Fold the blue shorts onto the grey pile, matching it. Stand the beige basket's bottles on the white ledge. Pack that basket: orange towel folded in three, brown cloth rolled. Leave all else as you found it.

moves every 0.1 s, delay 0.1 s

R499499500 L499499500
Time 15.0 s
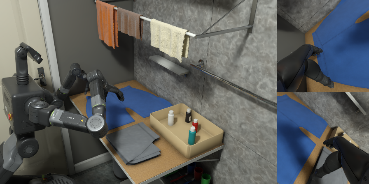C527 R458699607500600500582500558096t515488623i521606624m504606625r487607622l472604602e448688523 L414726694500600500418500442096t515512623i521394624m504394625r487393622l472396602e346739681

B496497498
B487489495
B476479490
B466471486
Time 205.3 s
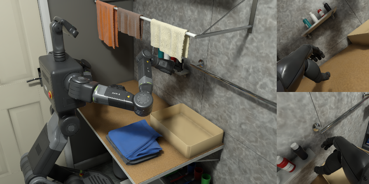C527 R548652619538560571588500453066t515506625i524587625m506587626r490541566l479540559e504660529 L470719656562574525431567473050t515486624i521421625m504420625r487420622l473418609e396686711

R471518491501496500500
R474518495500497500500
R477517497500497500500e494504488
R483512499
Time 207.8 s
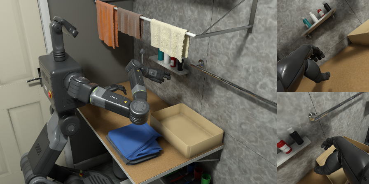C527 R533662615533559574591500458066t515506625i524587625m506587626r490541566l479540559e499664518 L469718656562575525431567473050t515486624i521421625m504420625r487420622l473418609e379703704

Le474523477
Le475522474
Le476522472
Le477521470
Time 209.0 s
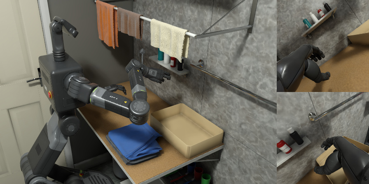C527 R533662615534559574591500458066t515506625i524587625m506587626r490541566l479540559e499664518 L470718656563574525431567473050t515486624i521421625m504420625r487420622l473418609e360720683

L511498500501504499500e503502497
L515497500502506498500e504502497
L518495501502507496500e505501498
L521493501502508495500e507501498
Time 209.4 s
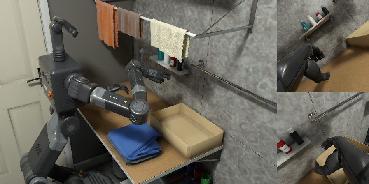C527 R533662615534559574591500458066t515506625i524587625m506587626r490541566l479540559e499664518 L475717656566572522431569479050t515486624i521421625m504420625r487420622l473418609e361720682

L524492502503510495500e508502497
L527489503503511493500e510502497
L528486505503511491500e511502496
L528483507503511489500e511502496
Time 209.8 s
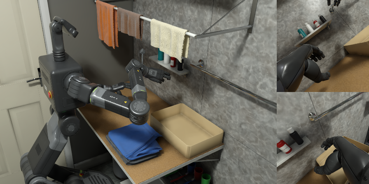C527 R533662615534559574591500458066t515506625i524587625m506587626r490541566l479540559e499664518 L486714656574565515435576492050t515486624i521421625m504420625r487420622l473418609e365721681

L526479510503511488500e512502495
L524475513502511486500e512502495
L522471516502511483500e513502494
L518468520502509481500e514502494
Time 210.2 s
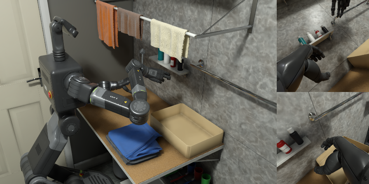C527 R533662615534559574591500458066t515506625i524587625m506587626r490541566l479540559e499664518 L497704660586551505449586504050t515486624i521421625m504420625r487420622l473418609e370722679

L513465524502508479500
L507463528501506477500e514502493
L501461532501504475500e514502492
L495460535500501474500e514501493
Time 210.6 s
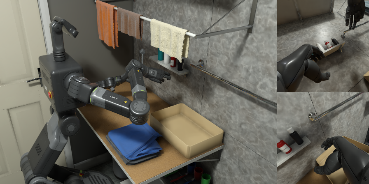C527 R533662615534559574591500458066t515506625i524587625m506587626r490541566l479540559e499664518 L503687672598518496483598511050t515486624i521421625m504420625r487420622l473418609e377722677

L488461537500499473500e514501493
L482465539500497473500e514501493
L477469540500495473500e513500493
L473472539499494474500e513499494
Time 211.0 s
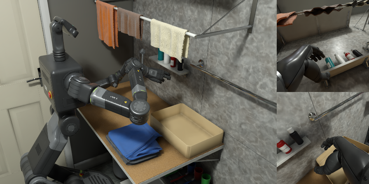C527 R533662615534559574591500458066t515506625i524587625m506587626r490541566l479540559e499664518 L497672686599484498516598512050t515486624i521421625m504420625r487420622l473418609e381722675

L470477538499493475500e512499494
L468482535499491476500e512500495
L468486531499491478500
L470490527499491481500
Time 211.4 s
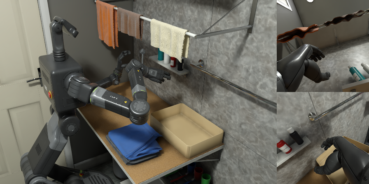C527 R533662615533559574591500458066t515506625i524587625m506587626r490541566l479540559e499664518 L484662702587451509547587515050t515486624i521421625m504420625r487420622l473418609e386722673

L473494523499491483500
L476497518499492486500
L480498514499494489500
L485498510499496492500e502499501
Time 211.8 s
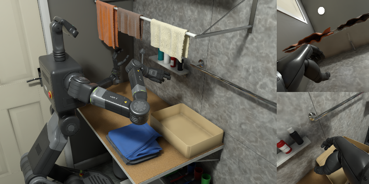C527 R534662615534559574591500458066t515506625i524587625m506587626r490541566l479540559e499664518 L473660711572433519563575520050t515486624i521421625m504420625r487420622l473418609e390722671

L491499506499497495500
L496499502
hold
L499499500
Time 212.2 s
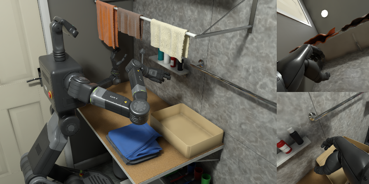C527 R533662616534559574591500458066t515506625i524587625m506587626r490541566l479540559e499664518 L470660714567430522567571522050t515486624i521421625m504420625r487420622l473418609e390722671

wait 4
L498499500
L497498500
hold
hold
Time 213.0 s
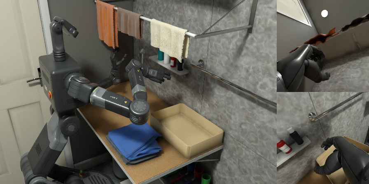C527 R533662615533559574591500458066t515506625i524587625m506587626r490541566l479540559e499664518 L470659714568430522567571522050t515486624i521421625m504420625r487420622l473418609e390722671

hold
Rt500499500i499502501
Rt499494500i499507501m500504500r500497507l500499503
Rt499488500i498513500m499511500r499504532l501497517
Rt500484499i498512499m498516500r497534553l498514542
Rt500487498i498511498m498515500r496558547l493548545
Rr495560525l492561527
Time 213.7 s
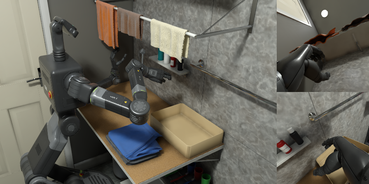C527 R533662615534559574591500458089t515495625i522600626m506597626r489543598l480537579e499664518 L470659714567430522567571522050t515486624i521421625m504420625r487420622l473418609e390722671

Rr501534504
Rr502515498l499525493
Rt500501500i500499500m500499499r502504498l500503499
R495499503499500496500t500506501i500494501m500493499r501496499l501487504
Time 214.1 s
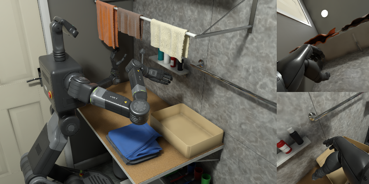C527 R533662615533559574591500458096t515488623i521606624m504606626r487601622l472598605e499664518 L470659714567430522567571522050t515486624i521421625m504420625r487420622l473418609e390722671

R490499508498501491500t500512501i500489501m500488499r500489500l500495502
R486499511498502487500t500515501i500485501m500488500r500488500l500497502
R485499512498502486500t500513500i500487500m500487500r500488500l500497501
R485499512497502486500t500512500i500488500m500487501r500489500l501492502
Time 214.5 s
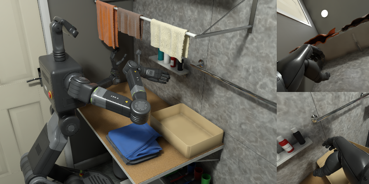C527 R530662618542556572589487457077t515501624i521592626m504594625r488592622l472593608e501667524 L470659714567430522567571522050t515486624i521421625m504420625r487420622l473418609e390722671

R486499512497502486500t500506500i500498500m500497500r500495500l501495501
R486499512497503485500t500501500i500499500m500499500r500499500l500498500
R485500512497503485500t500502500i500498500m500497500r500499500l500499500e504505522
R484500513497502485500t501512500i500493500m500495500r500498500e503504523
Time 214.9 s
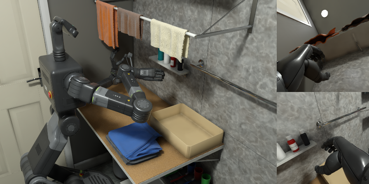C527 R526662622554549568584470455063t515509624i521586626m504587625r488585622l473586609e502669530 L470659714567430522567571522050t515486624i521421625m504420625r487420622l473418609e390722671

R484499513497502485500t500501500i500499500m500499500r500499500e503504522
R485500513497502485500t500499500i500499500m500499500r500499500e502505522
R485500513497502484500t500496500
R484500513497502483500t500499500 L499499499
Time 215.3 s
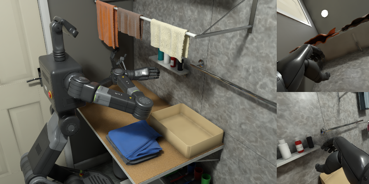C527 R520662628566539564574450455056t515513624i521583626m504584625r488584622l473585609e503671539 L469659714567430522567571522050t515486624i521421625m504420625r487420622l473418609e390722671

R484500514497503483500e497515523
R483500514497503483500e494520522
R483501514497503483500e492521519
R484500514497502482500e492518516
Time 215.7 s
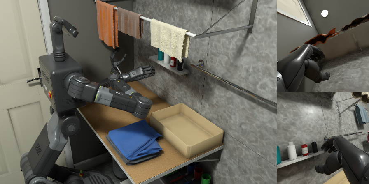C527 R514661633576525560558432455056t515511624i521582626m504583625r488583622l473585609e502676549 L470659714567430522567571522050t515486624i521421625m504420625r487420622l473418609e390722671

R484501514497502482500e492518515
R484501514497503482500e492517514
R484500514497503482500e491516513
R483500514496502482500e490515511
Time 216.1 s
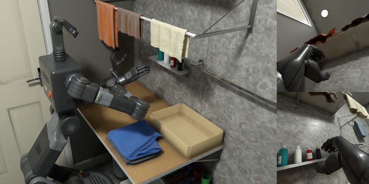C527 R508661639582507556537418456056t515511624i521582626m504583625r488583622l473585609e499684556 L470660714568430522567571522050t515486624i521421625m504420625r487420622l473418609e390722671

R483501513496502482500e490516509
R484500513497502482500e490514508
R485501514497502482500e490513508
R485501513497502483500e491512507
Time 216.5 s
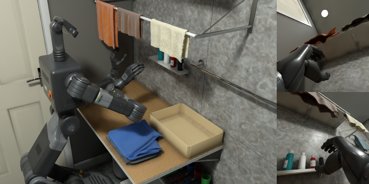C527 R501661645584488553513409460056t515511624i521582626m504583625r488583622l473585609e494690560 L469659714567430522567571522050t515486624i521421625m504420625r487420622l473418609e390722671

R485501513497502483500e492512507
R486500512497503483500e494507507
R487500512497503483500
R487500512497502484500
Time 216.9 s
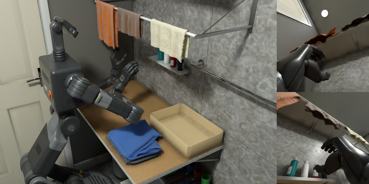C527 R495661651581470551488407464056t515511624i521582626m504583625r488583622l473585609e491695563 L469660714567430522567571522050t515486624i521421625m504420625r487420622l473418609e390722671

R487500512496502485500
R487500511497502485500
R487500511497502485500
R488500511497502485500
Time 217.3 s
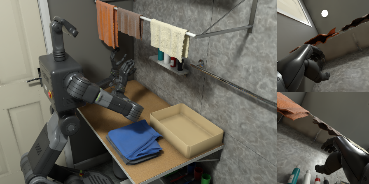C527 R489661656574455550466411469056t515511624i521582626m504583625r488583622l473585609e491693567 L469659714567430522567571522050t515486624i521421625m504420625r487420622l473418609e390722671

R489499510497502486500
R489499510497502486500
R489499510497502486500
R489499510497502486500
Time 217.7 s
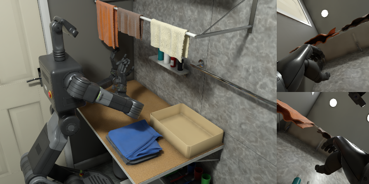C527 R484661661565442550448419474056t515511624i521582626m504583625r488583622l473585609e492690570 L469659714567430522567571522050t515486624i521421625m504420625r487420622l473418609e390722671

R489500509497501487500
R492500506498501491500
R496499502
R499499499500500499500
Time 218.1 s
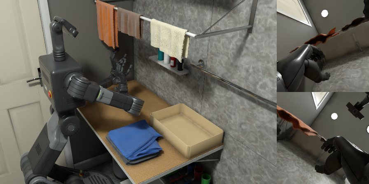C527 R480661665555433550433429478056t515511624i521582626m504583625r488583622l473585609e492688573 L469659714567430522567571522050t515486624i521421625m504420625r487420622l473418609e390722671

hold
hold
hold
hold
R500498497
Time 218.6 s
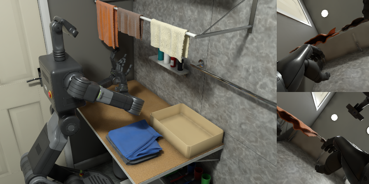C527 R480661665554433551433429478056t515511624i521582626m504583625r488583622l473585609e492688573 L469659714567430522567571522050t515486624i521421625m504420625r487420622l473418609e390722671

hold
hold
hold
B499500502
B498500513
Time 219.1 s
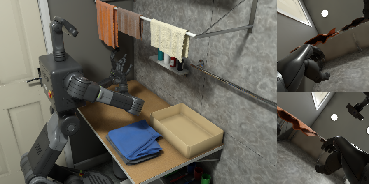C527 R480660665554433551433429478056t515511624i521582626m504583625r488583622l473585609e493687573 L469659714567430522567571522050t515486624i521421625m504420625r487420622l473418609e389722671

B495501530
B492502546
R497499499 B490502556
B490502561
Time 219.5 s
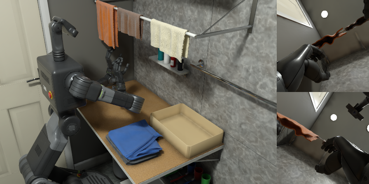C527 R472661671550433555435429473056t515511624i521582626m504583625r488583622l473585609e492687580 L458659719565430528565571527050t515486624i521421625m504420625r487420622l473418609e381722670

B490502560
B491502551
B493502538
B497501520
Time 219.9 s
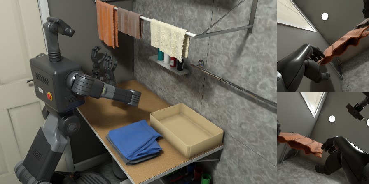C527 R453661682540433563440429462056t515511624i521582626m504583625r488583622l473585609e489688596 L430659727560430539559571538050t515486624i521421625m504420625r487420622l473418609e364722665

hold
hold
hold
hold
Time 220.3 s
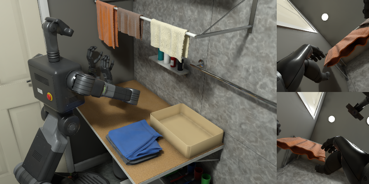C527 R449661684537433564442429460056t515511624i521582626m504583625r488583622l473585609e488688599 L425659728558430541558571540050t515486624i521421625m504420625r487420622l473418609e361722664

hold
R500493498 L499493499
R502487499 L500488501e497497507
R504481499 L501483502e494495513
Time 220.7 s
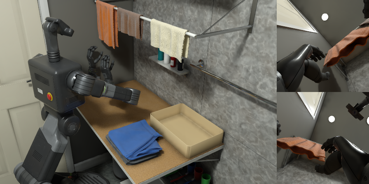C527 R450659684537433564442429460056t515511624i521582626m504583625r488583622l473585609e489687599 L425658728558430541558571540050t515486624i521421625m504420625r487420622l473418609e361721665

R504477498 L501479503e492494516
R505474498500499500500 L501476503500499500500e494493516
R505472498 L500473503
R505472498 L501474503501499500500
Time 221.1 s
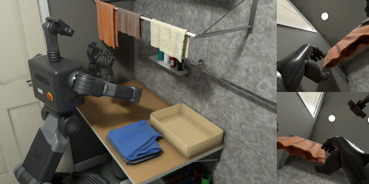C527 R452650684537433564442429460056t515511624i521582626m504583625r488583622l473585609e493682598 L426649730558430541558571541050t515486624i521421625m504420625r487420622l473418609e359719671

R505475498 L501477503
R504479498501499500500 L500481502
R502485498 L500486501
R501491499 L500491500
